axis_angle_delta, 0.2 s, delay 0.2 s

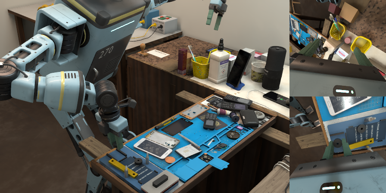R 365 -355 829, 4 16 -99, 97 -24 0, 27. L 367 517 1025, -2 -46 -89, 6 89 -46, 110. Base. Camera 945 -1145 1535, -45 76 -47, 86 51 0

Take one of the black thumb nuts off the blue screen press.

right position: -0.5 0.0 -3.9; rotation: 0.05 0.14 -0.99 1.6; gripper: 4.2
left position: 0.1 0.0 0.0; rotation: 0.62 0.78 -0.12 0.1
base: 0.0 0.0 0.0
